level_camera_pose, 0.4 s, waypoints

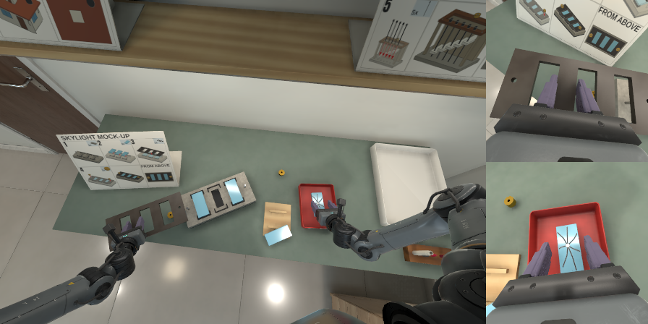R 348 923 192, -3 74 67, 100 0 4, 64. L -422 843 102, -26 71 65, 93 0 37, 38. Base. Camera 976, 0 92 40, 100 0 0
R587731298497574567600500504064 L395711275474571565593500537038 B500500500

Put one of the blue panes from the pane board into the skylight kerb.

R581722294484575564596497527064 L394711275474571565593500537027 B500499500
